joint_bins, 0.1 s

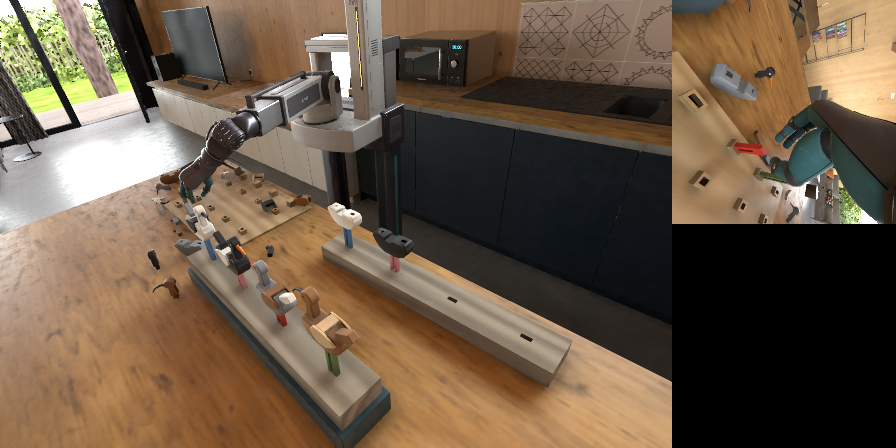R joints -20 92 110 -44 -73 23, 699 93 1052, -8 -55 -83, 99 -13 -1, 22, tips 15 29 122, 24 66 123, 6 66 123, -9 32 78, -18 32 71. Torso joints 709. Base. Camera 1115 1103 1541, -58 -60 -54, -66 74 -11

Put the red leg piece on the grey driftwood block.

129 126 129 127 130 128 61 128 128 128 128 128 128 128 128 128 128 128 128 128 128 128 128 128 128 128
